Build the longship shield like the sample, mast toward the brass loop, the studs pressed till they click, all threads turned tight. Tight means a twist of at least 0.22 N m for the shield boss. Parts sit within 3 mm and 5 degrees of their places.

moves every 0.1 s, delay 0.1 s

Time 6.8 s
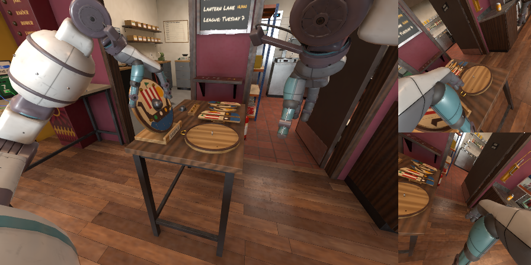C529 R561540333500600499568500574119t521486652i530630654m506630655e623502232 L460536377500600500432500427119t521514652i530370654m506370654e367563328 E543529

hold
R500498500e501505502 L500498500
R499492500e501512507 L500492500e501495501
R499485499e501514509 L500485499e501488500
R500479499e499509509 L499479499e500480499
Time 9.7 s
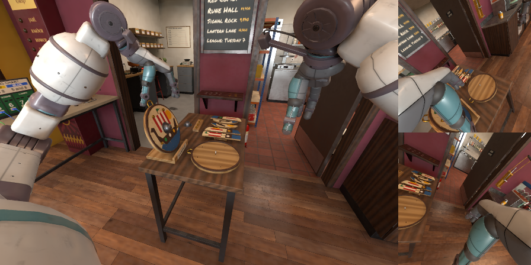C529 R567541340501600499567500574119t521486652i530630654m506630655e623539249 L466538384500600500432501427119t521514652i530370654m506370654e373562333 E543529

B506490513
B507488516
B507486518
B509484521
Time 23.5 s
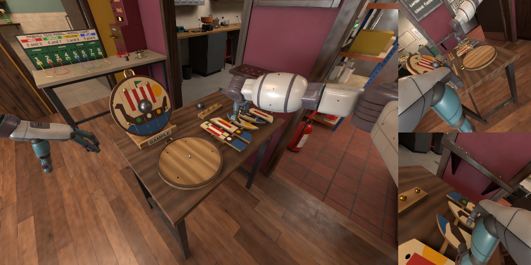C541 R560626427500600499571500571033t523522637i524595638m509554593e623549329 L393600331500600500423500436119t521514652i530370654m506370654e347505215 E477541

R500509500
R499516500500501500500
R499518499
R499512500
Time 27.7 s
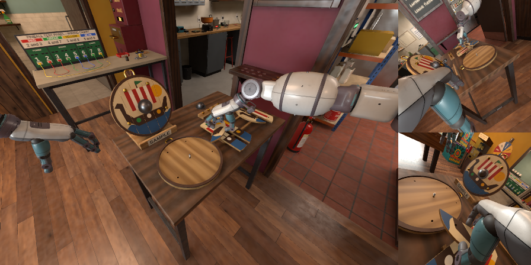C541 R526620391500600502401500517030t525524635i525592635m509556578e637546318 L393600331500600500423500436119t521514652i530370654m506370654e347505215 E477541

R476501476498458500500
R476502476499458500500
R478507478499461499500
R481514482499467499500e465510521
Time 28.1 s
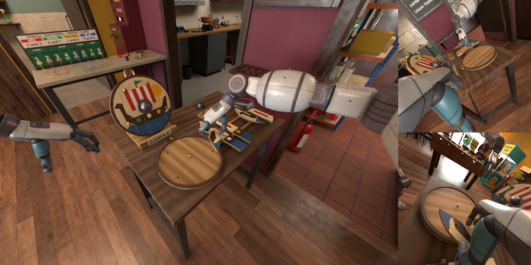C541 R517620381499600502409500459030t525524635i525592635m509556578e626549327 L393600331500600500423500436119t521514652i530370654m506370654e348505215 E477541

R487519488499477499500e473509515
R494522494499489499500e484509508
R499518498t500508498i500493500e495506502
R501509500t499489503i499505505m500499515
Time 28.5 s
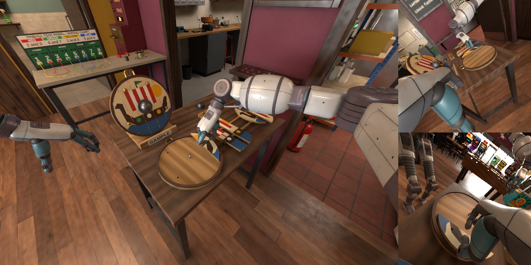C541 R512628376500600500428500430006t525539630i527577630m509556578e615554333 L393600331500600500423500436119t521514652i530370654m506370654e348505215 E477541

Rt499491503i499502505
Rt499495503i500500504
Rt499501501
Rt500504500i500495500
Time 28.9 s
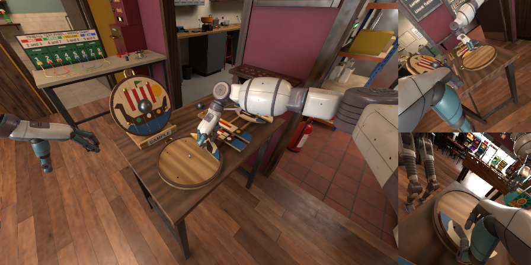C541 R512629376500600500428500431012t524534633i527577635m509554593e615554333 L393600331500600501423500436119t521514652i530370654m506370654e347505215 E477541

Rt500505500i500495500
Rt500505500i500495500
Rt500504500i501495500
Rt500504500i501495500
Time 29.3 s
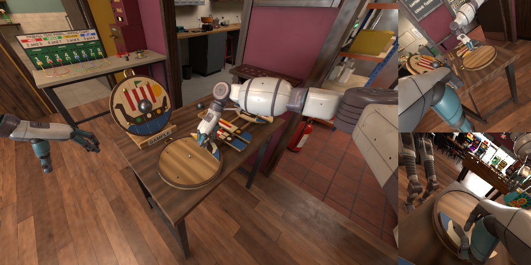C541 R512629376500600500428500431004t524539634i527571636m509554593e615554333 L393600331500600500423500436119t521514652i530370654m506370654e347505215 E477541

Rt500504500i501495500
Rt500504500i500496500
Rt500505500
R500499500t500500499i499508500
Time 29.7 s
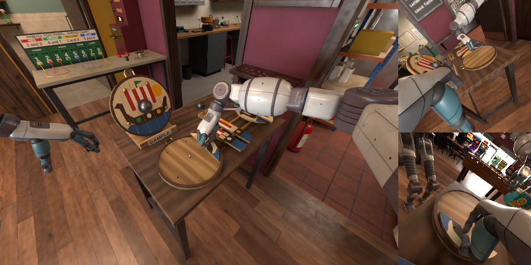C541 R512629376500600500428500431000t524543634i528566636m509555593e615554333 L393600331500600500423500436119t521514652i530370654m506370654e347505215 E477541

R500497500t500495500i499512500
R501496501502503499500t500491500i498514500
R504495502506509497500t500488502i498512500
R505496502508511496500t500488502i498511500
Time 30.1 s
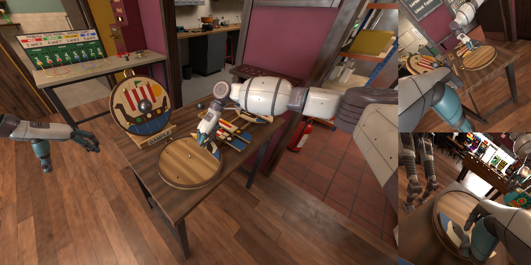C541 R512628376501600502426502433008t524538633i526578636m509555593e617553332 L393600331500600500423500436119t521514652i530370654m506370654e347505215 E477541

R503497501t500488501i499511499
Rt499489502i498511503
Rt500493502
hold
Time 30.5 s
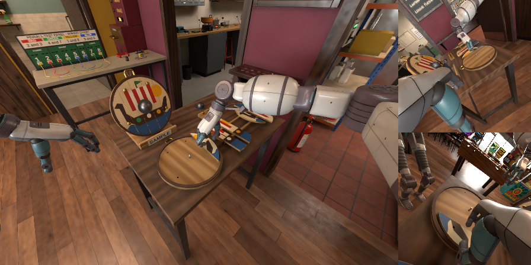C541 R513627377504600508421508440029t524524636i524592637m509555593e619551331 L393600331500600501423500436119t521514652i530370654m506370654e347505215 E477541

hold
R501503500t500499500
R500507500500500499500
R500509500
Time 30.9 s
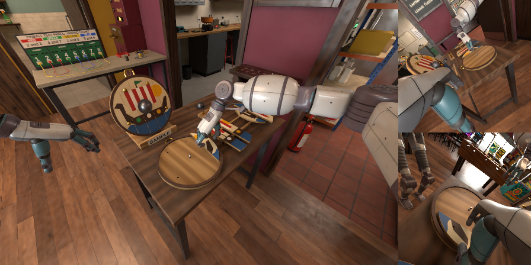C541 R513628377504600508421508439032t524522637i524594639m509555593e619552331 L393600331500600500423500436119t521514652i530370654m506370654e347505215 E477541

R499508500
R500507500
R500505500
R500503500
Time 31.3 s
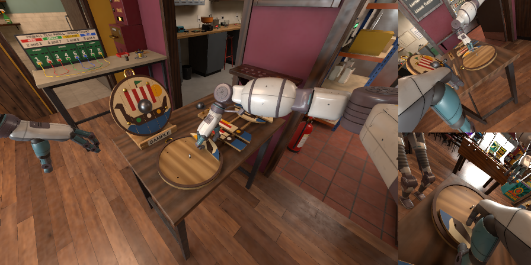C541 R513631377505600508421509439032t524522637i524594639m509555593e619553331 L393600331500600500423500436119t521514652i530370654m506370654e347505215 E477541

R500501500
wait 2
Rt500504496i501497496
Rt500505496i501495496
Rt500501499i500501500
Rt500502502i500498502m500500498
